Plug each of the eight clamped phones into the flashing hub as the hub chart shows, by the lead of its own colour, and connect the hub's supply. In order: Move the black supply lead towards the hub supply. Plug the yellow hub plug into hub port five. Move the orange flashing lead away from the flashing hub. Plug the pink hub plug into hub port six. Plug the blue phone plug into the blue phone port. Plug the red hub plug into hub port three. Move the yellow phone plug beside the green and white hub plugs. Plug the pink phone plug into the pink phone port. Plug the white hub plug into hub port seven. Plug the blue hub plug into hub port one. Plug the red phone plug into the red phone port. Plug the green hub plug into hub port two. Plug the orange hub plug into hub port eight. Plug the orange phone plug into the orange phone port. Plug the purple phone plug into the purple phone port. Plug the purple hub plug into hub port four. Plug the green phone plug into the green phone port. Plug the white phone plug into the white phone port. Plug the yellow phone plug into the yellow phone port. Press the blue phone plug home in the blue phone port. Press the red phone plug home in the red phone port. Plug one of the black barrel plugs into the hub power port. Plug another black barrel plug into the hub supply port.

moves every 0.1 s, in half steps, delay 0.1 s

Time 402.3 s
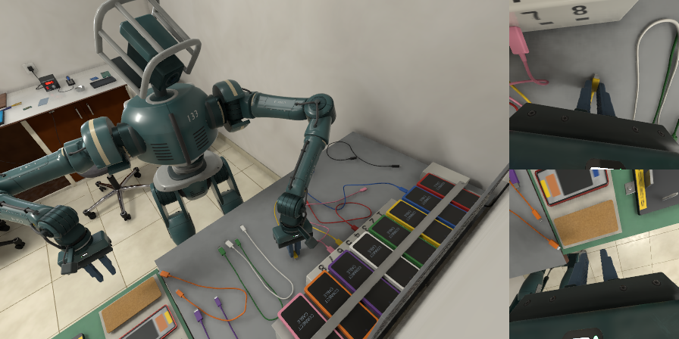C541 R375665335511598485417501444023e299609371 L508692361503599490405500468011e536601425

L495454503502504499500
L476432507500514500500e501460512
L453434517500522500500e498460508
L432458524500526500500e493472497
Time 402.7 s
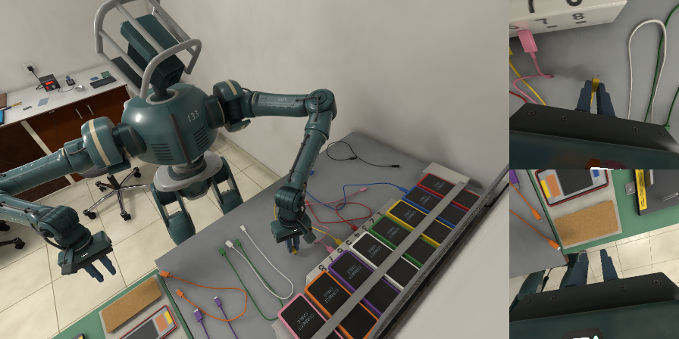C541 R375665335510598486417500444023e299609371 L506684361503600490404500473011e537597427

L415484528500530500500e486482483
L409498529500534500500
L408500532500538500500
L408500532501538502500
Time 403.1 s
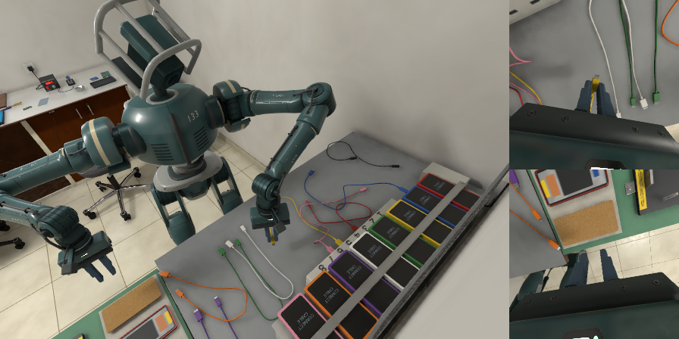C541 R375665335510598486417501444023e299610371 L487678368501599490400500498011e533592423

L410502531501538502500
L410502531500538500500
L410504531500538500500e461494452
L410506531501536502500
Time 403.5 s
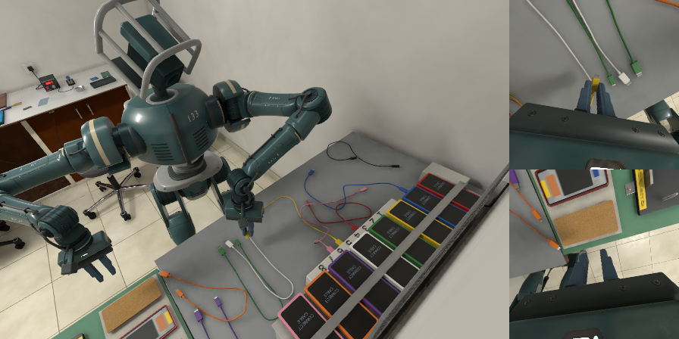C541 R375665335510598485417500444023e299610371 L470678374498599490403500523011e529592416

L409510529501534502500
L408514532500532500500
L413522531500528500500
L435540522498520501500
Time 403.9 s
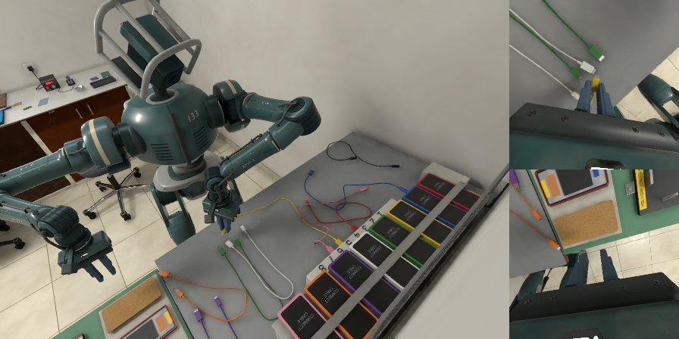C541 R375665335510598485417500444023e299610371 L448681382496600492413500550011e515594401

L461556514499514503500
L483548507
L495530503500502500513e489514491
L500512500
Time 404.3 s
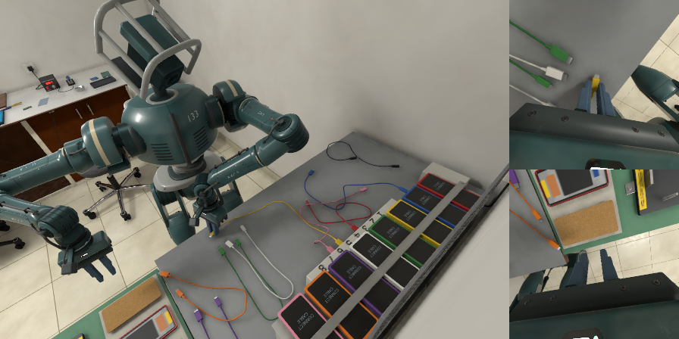C541 R375665335510598486417500444023e299610371 L440690385494599492418499557011e510600397

hold
L502500499
L500496500
L500474500
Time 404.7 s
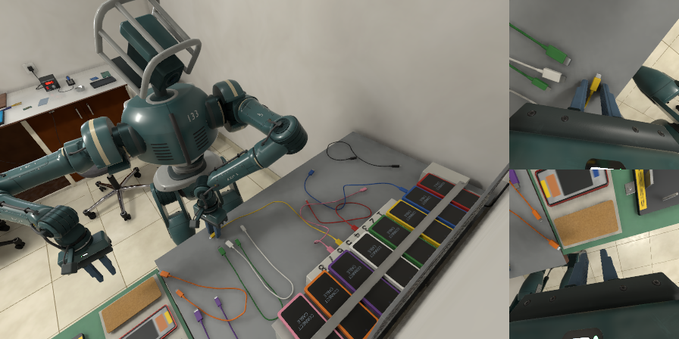C541 R375665335510598485417501444023e299609371 L440691385494599492418500557024e509600397

L500452500
L500452500
L500464500
L500478500
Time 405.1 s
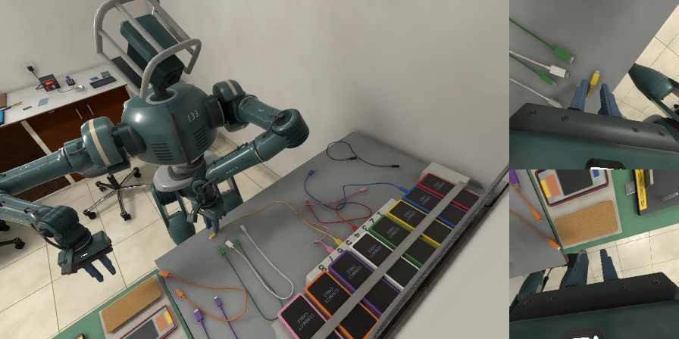C541 R375665335510598485417501444023e299609371 L440683385494599492418500557024e511595398

L500490500
hold
hold
hold
L519498504500498500500
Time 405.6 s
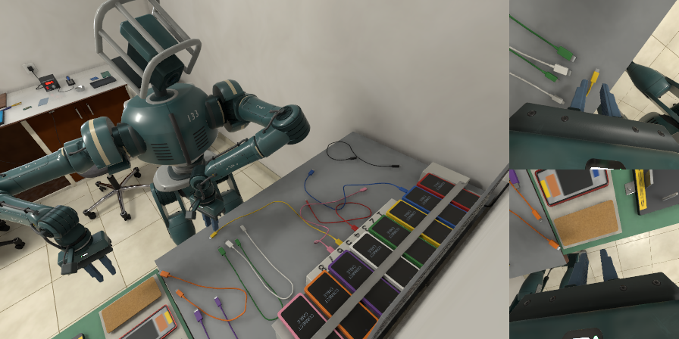C541 R375665335510598485417501444023e299609371 L441681385494599492418500557024e511594399

L545498506500494500500
L576498510498484501500e561488553
L597498512498470501500e578488573
L608496515497460502500e579492589
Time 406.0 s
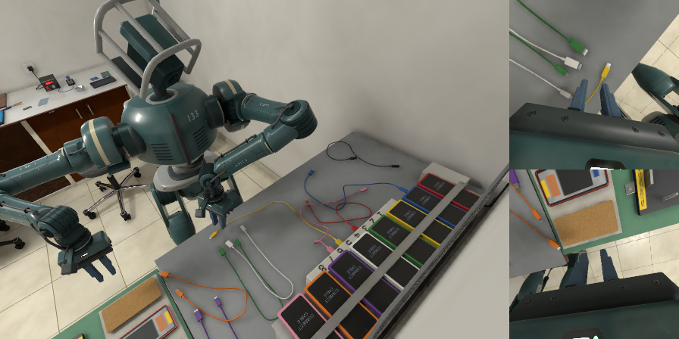C541 R375665335511598486417501444023e299609371 L449680386494599491415500552024e519593405

L611496515496454501500
L608496515496450501500
L604496515496446501500
L601496515496444501500
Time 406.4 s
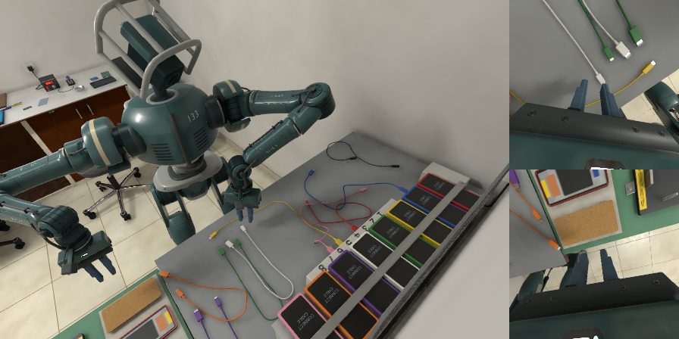C541 R375665335511598486417501444023e299610371 L473679389497599486402500522024e535592426

L601496515494444499500e541528605
L598498514496442498500
L598498514496440498500e520532592
L596498515495440496500e512530583
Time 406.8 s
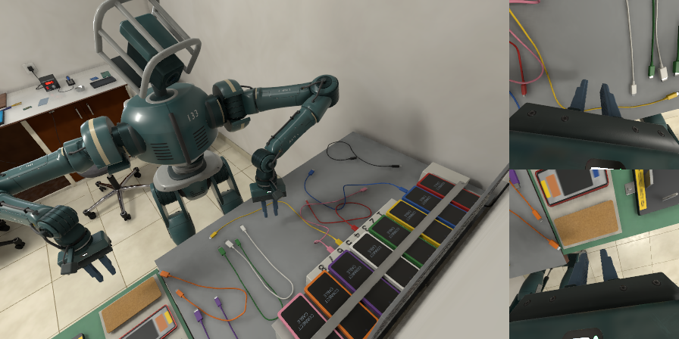C541 R375665335511598485417501444023e299609371 L494679392503598483402499480024e544597448

L594496519495440496500
L592496523495440496500
L591496526497440495500
L589496530496440493500
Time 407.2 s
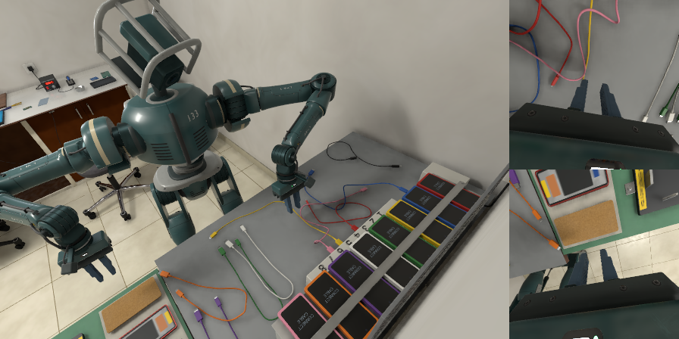C541 R375665335511598485417501444023e299609371 L514678396513598483421499439024e546602466

L590496534496440493500
L588496538497442495500
L589496537498442494500
L590496538498444494500
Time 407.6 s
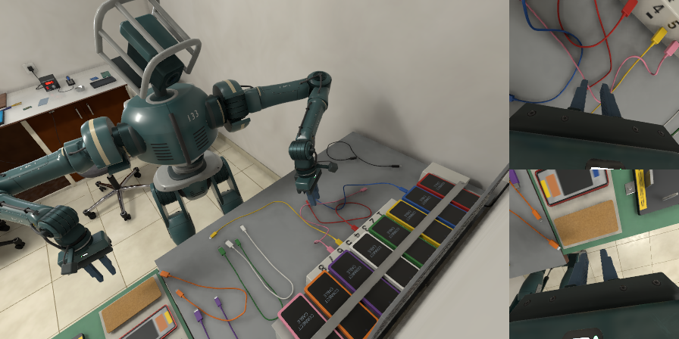C541 R375665335511598486417501444023e299609371 L534677402523597488455500411024e544605478

L591496540498444494500
L593496542501446494500
L595498542501448494500
L601498543501452494500
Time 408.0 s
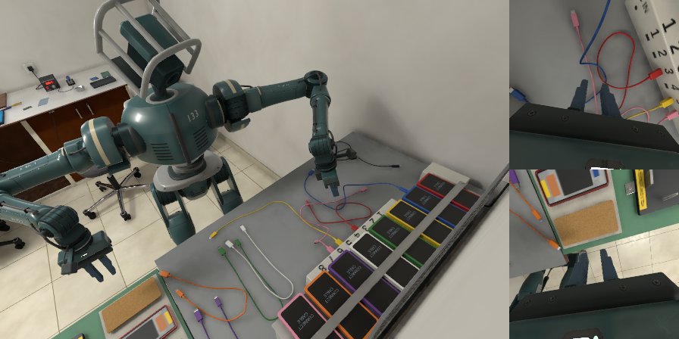C541 R375665335511598485417501444023e299609371 L553676411530595499496500400024e543607485

L602498545501456494500
L593504539501464494500
L577514533502476496500
L551518519501488497500
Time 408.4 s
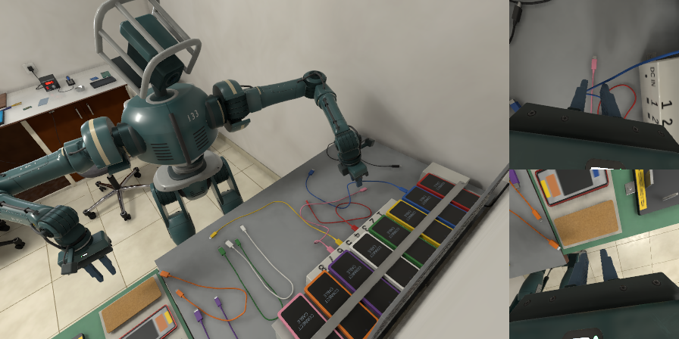C541 R375665335511598485417501444023e299609371 L575676420532594510528500404024e542608486

L528518510
L511514502
L504508499
L502504499
